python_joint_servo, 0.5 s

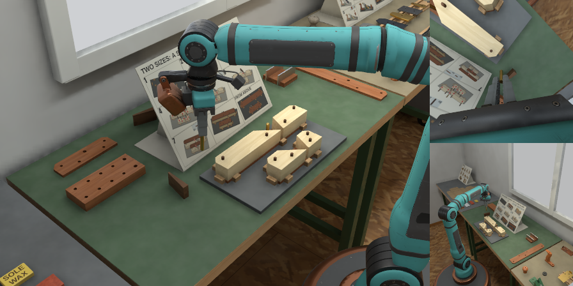R joints 0 -8 101 0 87 -21, 579 -2 1026, 0 1 -100, -34 94 1, 9. Base. Camera 340 978 1730, 17 -79 -60, -98 -20 -1
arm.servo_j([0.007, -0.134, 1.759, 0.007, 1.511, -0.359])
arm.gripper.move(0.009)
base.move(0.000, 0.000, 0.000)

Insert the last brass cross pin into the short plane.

arm.servo_j([0.215, -0.277, 1.881, 0.003, 1.536, -0.566])
arm.gripper.move(0.000)
